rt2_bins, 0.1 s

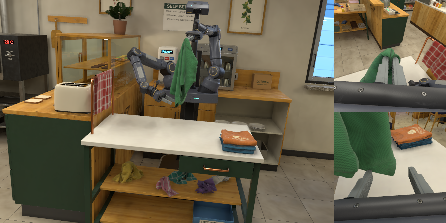R 516 -108 972, 18 92 -34, 98 -19 0, 67. L 451 -37 1392, 84 -42 -35, -45 -89 1, 6. Base. Camera 2510 82 1452, -96 -10 -27, -12 99 6

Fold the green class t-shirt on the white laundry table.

0 129 135 126 128 128 128 106 128 128 128 128 128 128 238 128 128 128
